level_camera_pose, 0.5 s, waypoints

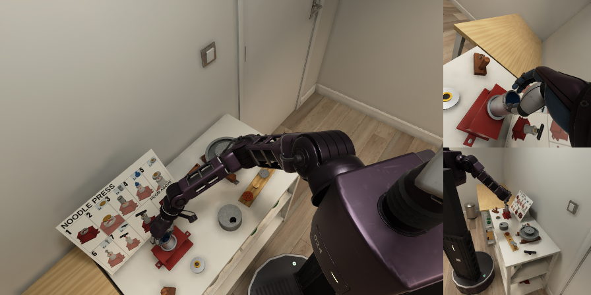R -261 919 296, -6 100 0, -72 -4 -69, 30, tips 12 18 104, 20 61 105, 5 60 105, -8 34 55, -18 34 48. Base. Camera 1097, -5 80 59, 100 7 0
R435730324494600500428496431030t500500500i500500500m500500500r500500500l500500500 B500500500

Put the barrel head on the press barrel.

R456749311483599498412484455074t500478500i500522500m500522500r500500499l500500501
